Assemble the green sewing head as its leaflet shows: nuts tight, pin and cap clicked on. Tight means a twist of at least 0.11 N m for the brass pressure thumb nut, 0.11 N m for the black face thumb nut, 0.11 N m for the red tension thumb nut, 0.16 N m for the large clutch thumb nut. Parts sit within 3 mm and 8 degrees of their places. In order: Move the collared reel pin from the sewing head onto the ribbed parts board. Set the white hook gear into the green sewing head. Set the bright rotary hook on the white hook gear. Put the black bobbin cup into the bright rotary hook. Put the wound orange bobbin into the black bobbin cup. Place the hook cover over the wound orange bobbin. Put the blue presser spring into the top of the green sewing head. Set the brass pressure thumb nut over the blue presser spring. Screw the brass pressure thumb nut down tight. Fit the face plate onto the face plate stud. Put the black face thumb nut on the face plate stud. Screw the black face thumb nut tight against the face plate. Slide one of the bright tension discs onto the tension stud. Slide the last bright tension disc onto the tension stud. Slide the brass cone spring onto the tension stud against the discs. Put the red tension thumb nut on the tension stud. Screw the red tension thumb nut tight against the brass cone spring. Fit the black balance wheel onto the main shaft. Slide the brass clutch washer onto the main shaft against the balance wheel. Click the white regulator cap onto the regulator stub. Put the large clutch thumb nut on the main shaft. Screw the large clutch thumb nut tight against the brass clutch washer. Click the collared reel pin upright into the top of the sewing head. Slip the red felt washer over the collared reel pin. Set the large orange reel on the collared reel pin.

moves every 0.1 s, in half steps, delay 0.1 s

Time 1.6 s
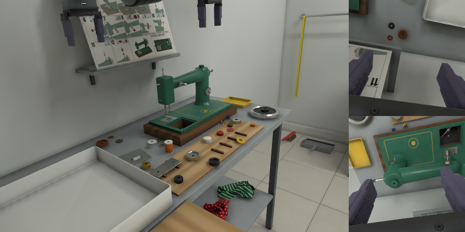C521 R539509510500600500432500427094e605410516 L430513456500600500432500427094e486479389

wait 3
Le501496506
R511506493498500498500 L503508488502504502500
R534518480493500493500 L509522467505510506500
R561532464486500485500 L518540442507518509500e546554457
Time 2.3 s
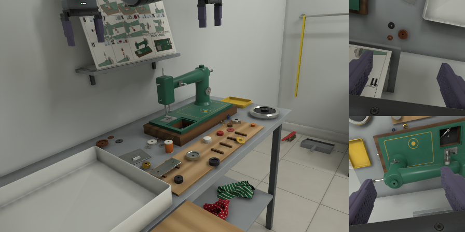C521 R540510509501600499432500427094e607411516 L431514454499600501430500429094e489482387

R578542454482500482500 L520552424509524513500e563562443
R585546451482500480500 L522556415512524515500
R587548449482500480500 L523558415512524517500
R585548449482500482500e518520500 L523556415510526517500
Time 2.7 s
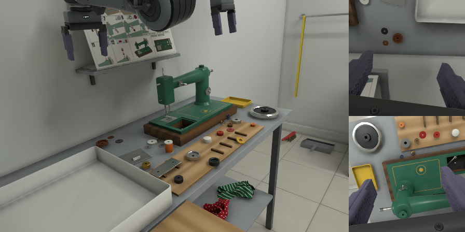C521 R558519499515598486432500427094e611417516 L435526437489599510419497442094e504496372

R585548449482500482500 L522556415508526517500
R583550451 L522556415508524517500
R580554456504500504500 L520556416508524519500
R576556458514500515500e594540478 L524558415506526516500
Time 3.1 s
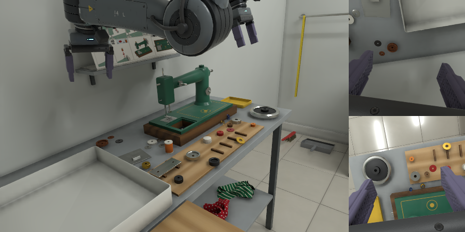C521 R574529489525594477432500427094e616421516 L440536421480596519411490456094e513502355

R574556458518500520500e611542467 L527560413499526510500
R572554460520500520500e609530461 L527560415492524503500
R572554460518500520500e604520453 L529562413485524495500
R567550465516500518500e594508452 L527562413481524492500
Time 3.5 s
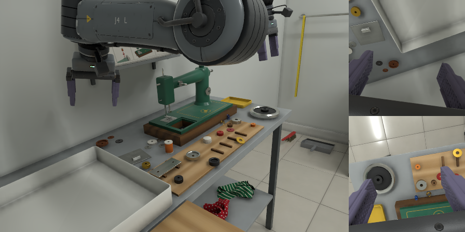C521 R593543479510599490432500427094e643430507 L446551399477595522404482477094e518502325

R559544470516500516500e576500456 L529564413481524490500
R542530480511500511500e551496469 L527562411483526490500e488486445
R519512492505500506500 L527562411483526490500
L525560411483526490500
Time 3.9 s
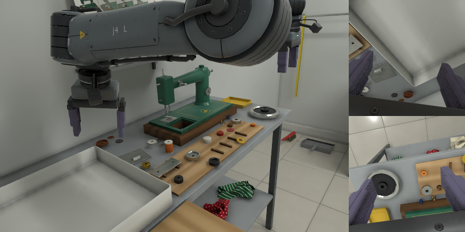C521 R605551473501600500432500427094e655430500 L453565379487598512401487498094e516499313

L529562415485526487500
L528558419487524487500
L523550427489520489500
L517536448493514493500
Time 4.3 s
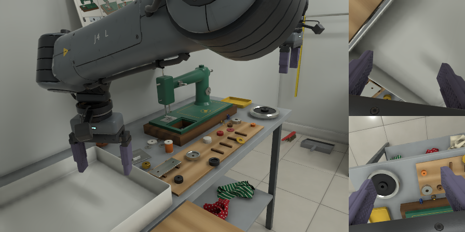C521 R604551473500600500432500427094e655429500 L459578361498600502402497518094e513494303

L508516477
hold
hold
hold
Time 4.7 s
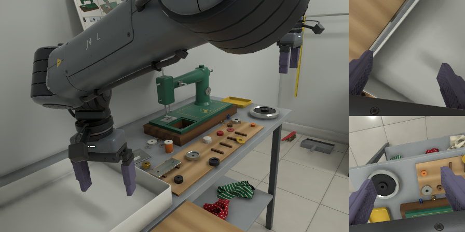C521 R604551473500600500432500427094e655430500 L460582356500600501403500523094e513493301

hold
B503497500
B509491500
B516483500
B523476499
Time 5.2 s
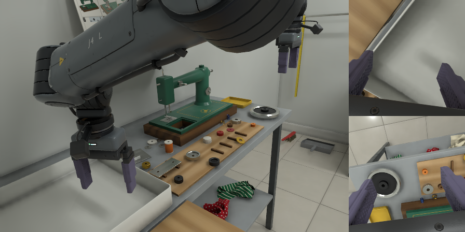C521 R604551478500600500432500427094e655430505 L460582361500600500403500522094e513493307

B529470499
B534464499
B539460500
B542457500
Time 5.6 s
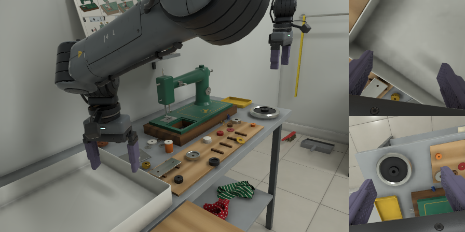C521 R604551500500600500432500427094e655430526 L460582383500600501403500523094e512493328

B544454499
B545452499
B546452499
B546453499
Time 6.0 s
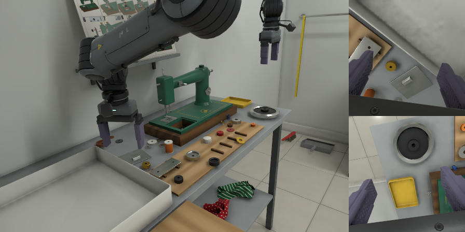C521 R604551529500600500432500427094e655430555 L460582412500600501403500523094e512493357

B544454499
B540457499
B536462499
B532467500
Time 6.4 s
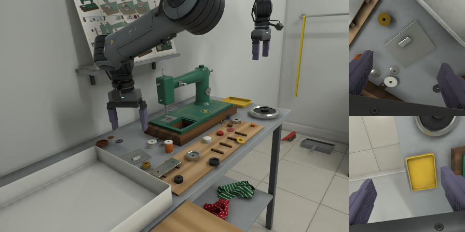C521 R604551556500600500431500427094e655430581 L460582440500600501403500523094e512493384

B527472500
B521478499
B514485499
R500502496 B507493500
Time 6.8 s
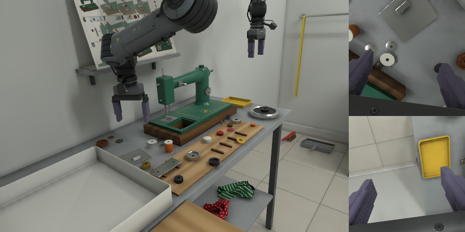C521 R604551570500600500431500427094e655430595 L459582454500600501403500523094e511493399

hold
hold
hold
hold
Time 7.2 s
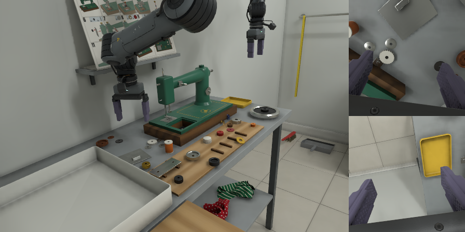C521 R604551570500600500431500427094e655430596 L459582454500600500403500523094e511493399

hold
hold
L525500509500496500460
L554502518500492500460
L579504525500488500460
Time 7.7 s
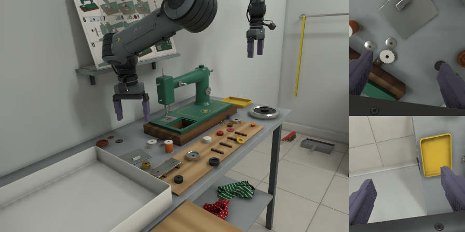C521 R604551570500600500431500427094e655430596 L463582455500600500402500521094e515493398

L590504528500486500500
L594506530500484500464
L594510530500486500500
L594512532500486500500
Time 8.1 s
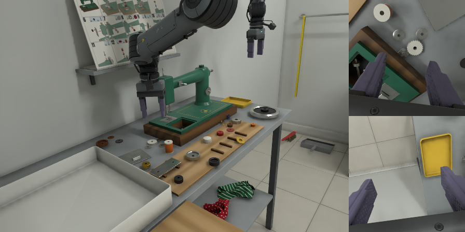C521 R604551570500600500431500427094e655430596 L483583462500600500401500510044e524491394

L592514530500486500500
L590518532500484500500
L582524535500484500500
L555534538
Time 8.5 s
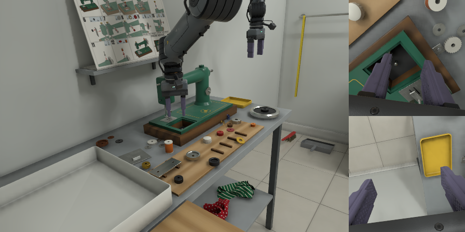C521 R604551570500600500431500427094e655430596 L503587469500600500400500499044e523490393

L523536540
L505524526
hold
hold
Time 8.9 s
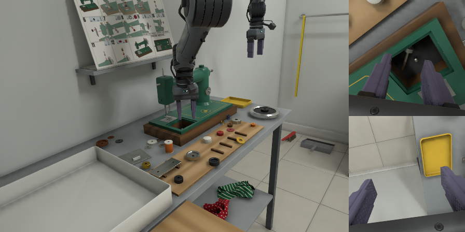C521 R604551570500600500431500427094e655430596 L509593475500600500400500497044e521493398

hold
L498500502500500500494
L500500500
L500500500500500500494
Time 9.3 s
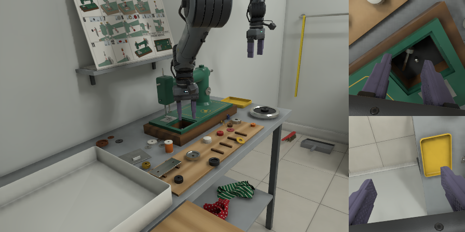C521 R604551570500600500431500427094e655430596 L508593475500600500400500497044e521493398

hold
hold
L500498500500500500494
hold
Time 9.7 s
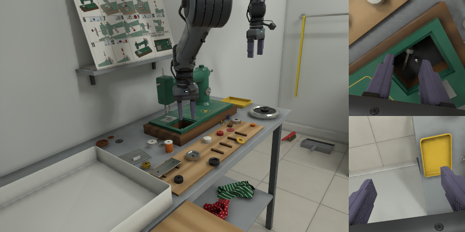C521 R604551570500600500431500427094e655430596 L508593475500600500400500497038e521493398

L500500500500500500494
hold
L500500500500500500494
L500500500500500500494
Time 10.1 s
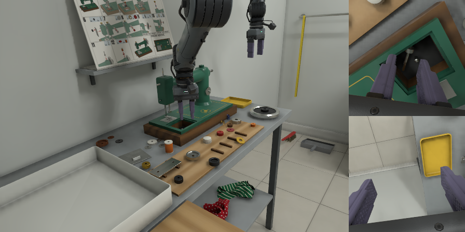C521 R604551570500600500431500427094e655430596 L508593475500600500400500497028e521493398

L500500500500500500494
L500500500500500500494
L500500500500500500494
L500500500500500500494
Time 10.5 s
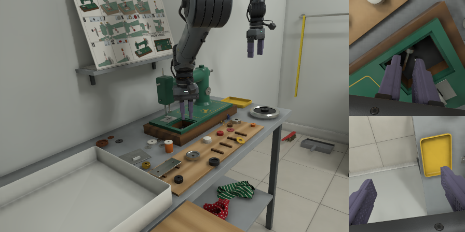C521 R604551570500600500431500427094e655430596 L509593475500600500400500497016e521493398

L500500500500500500496
L500502502
L497512512500506500500
L497524525500510500500
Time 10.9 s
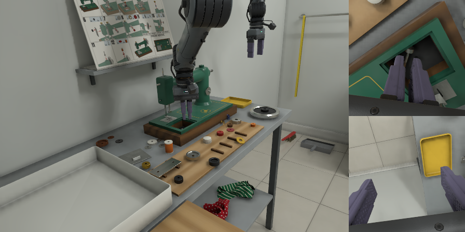C521 R604551570500600500431500427094e655430596 L509593475500600500400500497012e521493398

L497530525500508500500
L498532516500506500500
L501534508
L500532504
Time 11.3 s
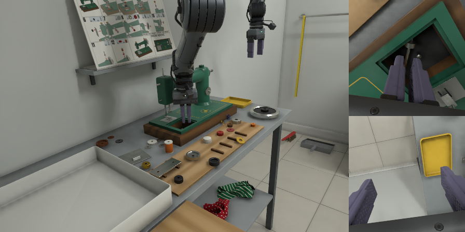C521 R604551570500600500431500427094e655430596 L508600480500600500400500503012e518497405

L500518502
hold
hold
hold
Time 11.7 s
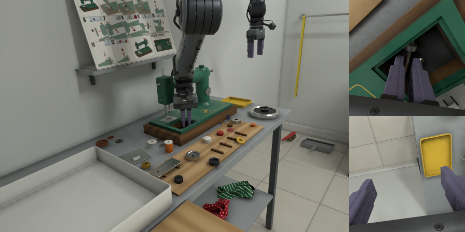C521 R604551570500600500431500427094e655430596 L508603481500600500400500503012e517497407

hold
L502506498500500498500
L502512498502500496500
L502514500502500496500
L502514500
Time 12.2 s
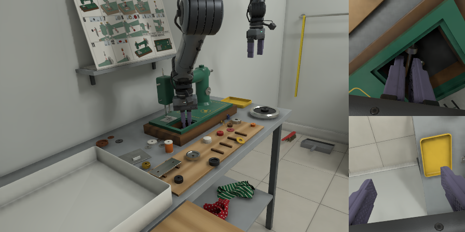C521 R604551570500600500431500427094e655430596 L508605480502600500400502503012e518498408

L500516500
L500514500
L500508500
hold
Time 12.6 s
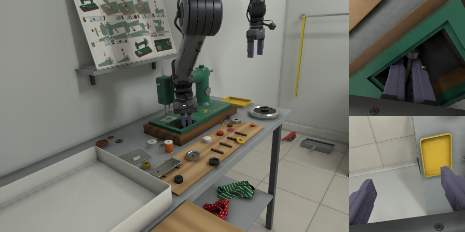C521 R604551570500600500431500427094e655430596 L508608480502600500400502503012e518498409

L500500500
L500500500500500500496
hold
L500500500500500500496
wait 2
L500500500500500500497
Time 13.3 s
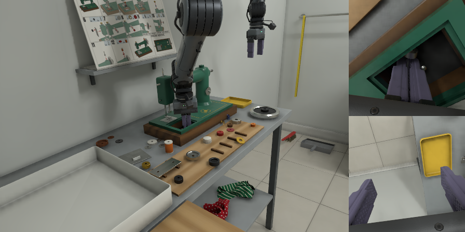C521 R604551570500600500431500427094e655430596 L508608480502600500400502503006e518498409

hold
hold
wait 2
L498490498500500500504
L496478498
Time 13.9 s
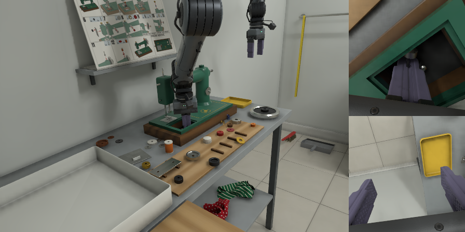C521 R604551570500600500431500427094e655430596 L508608480502600500400502503004e518498409

L496466500
L498458500
L500456498498498500500
L501456490498496500500
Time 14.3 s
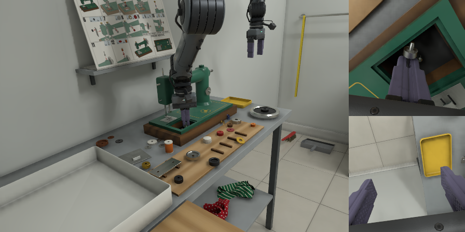C521 R604551570500600500431500427094e655430596 L508600480502600500400502503004e519496404

L503460472500488500500
L507468451500482500500
L513486432500474500500
L520500423502468502500
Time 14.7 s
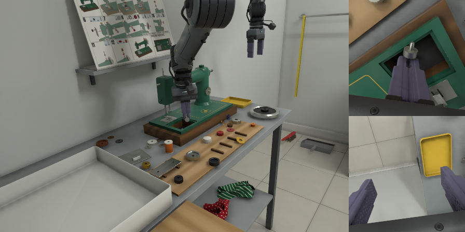C521 R604551570500600500431500427094e655430596 L509592472502600500400502492004e525491394

L526508413502466502500
L528512406500464500500
L523516417500466500500
L519522434500472502500
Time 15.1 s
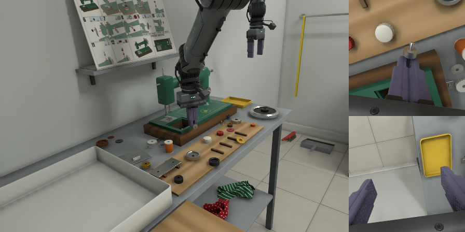C521 R604551570500600500431500427094e655430596 L514594453502600501406502466004e532482383

L511536458500484502500
L506548479500494500500
L501550494
L502546498
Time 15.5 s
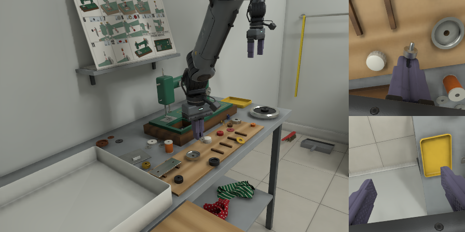C521 R604551570500600500431500427094e655430596 L516603445501600502410501456004e533483384

L500534500
L500520500
L500508500
L500502500
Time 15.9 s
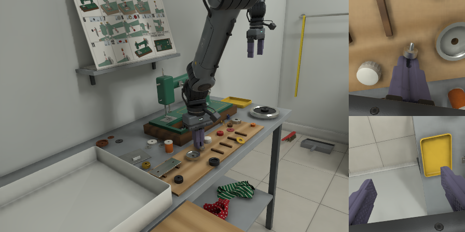C521 R604551570500600500431500427094e655430596 L517609445501600502410502456004e533485387

L500502500
hold
L500502500500500500513
hold
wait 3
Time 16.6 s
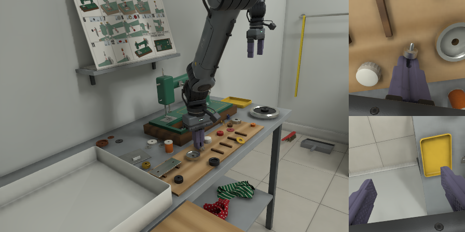C521 R604551570500600500431500427094e655430596 L517609444501600502410502456014e533485387

hold
L500494500
L500470500
L498446500500502500525
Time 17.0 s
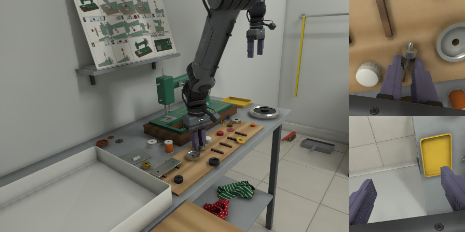C521 R604551570500600500431500427094e655430596 L517609445501600502410502456017e533485387

L486440500500510500500
L474444503500520500500
L462450504500528502500
L454458505500534500500
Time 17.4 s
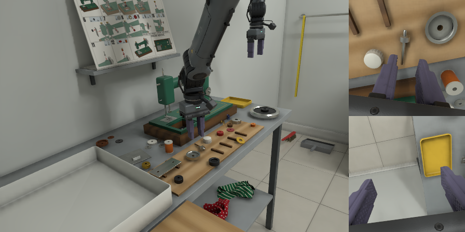C521 R604551570500600500431500427094e655430596 L513595445501600502406501466042e529479379

L449468510498536500500
L444476518498536502500
L450490520500534500500
L454502521500534500500
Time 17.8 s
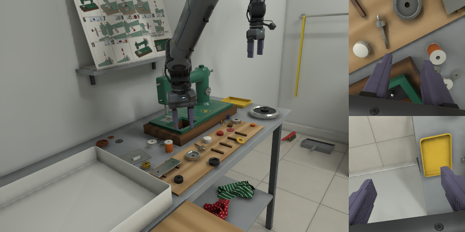C521 R604551570500600500431500427094e655430596 L501589448500600501400500493042e519480379

L453510525500536500500
L449516530498536500500
L447518530498536500500
L447518532500534500500
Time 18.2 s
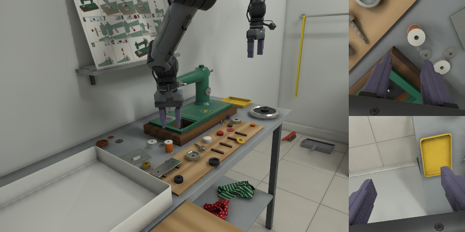C521 R604551570500600500431500427094e655430596 L490591453500600500402500520042e509485386

L447516530500534500500
L449516530500536500500
L455516527500536500500
L460518525500534500500
